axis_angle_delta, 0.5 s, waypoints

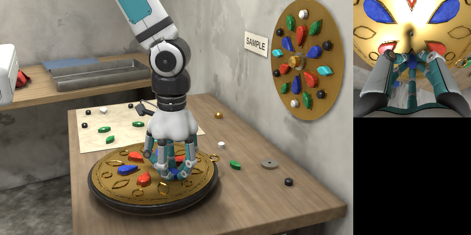R 471 -253 60, -1 1 -100, 89 -46 -1, 25, tips 0 -23 147, 21 -5 147, 12 15 146, -12 17 147, -18 -6 147. Base. Camera 258 -916 470, 30 88 -38, 94 -33 -3

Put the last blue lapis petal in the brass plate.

position: -0.1 0.0 -0.2; gripper: 2.9; thumb: 0.0 -0.2 0.0; index: 0.1 0.0 0.0; middle: 0.1 0.2 0.0; ring: -0.1 0.2 0.0; little: -0.1 0.0 0.0
base: 0.0 0.0 0.0
